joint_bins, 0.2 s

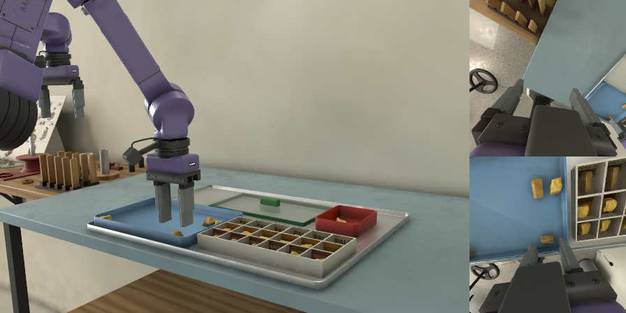R joints 158 -1 -32 133 34 -35 -28, 331 -401 53, 0 0 -100, -27 -96 0, 44. L joints 136 -9 28 57 16 -97 57, 585 39 230, 0 0 -100, 0 -100 0, 94. Torso joints 684. Base. Camera -494 -815 327, 93 33 -17, 33 -94 -3

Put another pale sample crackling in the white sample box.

120 135 131 127 127 140 123 111 129 129 128 130 128 129 128 255 128 128 128 128
